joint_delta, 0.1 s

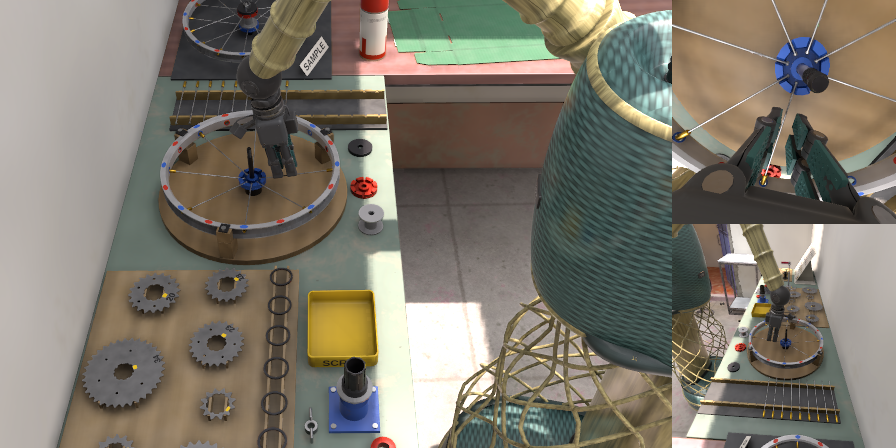R joints 132 -11 -6 106 17 -37 157, 694 -206 83, -15 -3 -99, 20 -98 0, 17. Torso joints 787. Base. Camera 375 949 1130, 12 -69 -72, -98 -18 0

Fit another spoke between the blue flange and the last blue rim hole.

R527518500503462487463500 T501
